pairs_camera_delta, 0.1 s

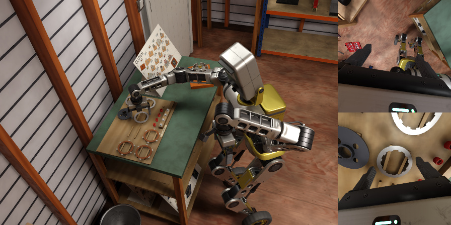R -173 14 2003, 11 66 75, 97 -24 7, 101. L 206 141 1268, 10 66 75, -26 -71 66, 110. Base. Camera 1527, -10 -66 -75

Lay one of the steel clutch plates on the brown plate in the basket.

R: position x=+1 y=+6 z=+7 rotation rx=+0.0 ry=+0.3 rz=+0.4 grip=-4 | L: position x=+0 y=+0 z=+0 | base forward=+0 left=+0 turn_left=+0.0
